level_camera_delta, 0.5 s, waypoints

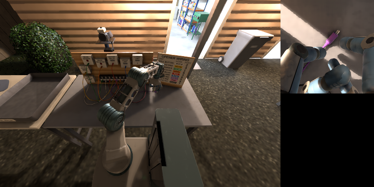R 133 677 663, -5 100 0, -16 -1 -99, 12, tips 0 -16 158, 43 0 157, 0 16 158, 24 0 99. Base. Head -90 48. Camera 727, 0 74 67, 100 0 0

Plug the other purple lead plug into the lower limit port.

R504523509500489500499t500500500i500500500m500500500r500500500 B500500500 E500500
